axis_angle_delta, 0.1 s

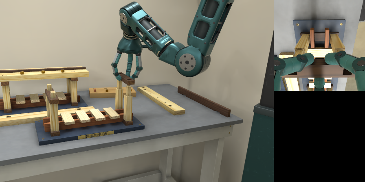R 440 15 190, 3 7 -100, -60 80 4, 29, tips 0 -19 151, 17 10 151, -26 15 153. Base. Camera -241 720 425, 64 -72 -28, -74 -67 5

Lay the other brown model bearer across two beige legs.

position: 0.0 0.0 -0.4; rotation: 0.34 0.94 0.00 0.7; gripper: 1.4; thumb: 0.0 0.5 -0.2; index: -0.6 -0.4 -0.3; middle: 1.5 -0.9 -0.6
base: 0.0 0.0 0.0
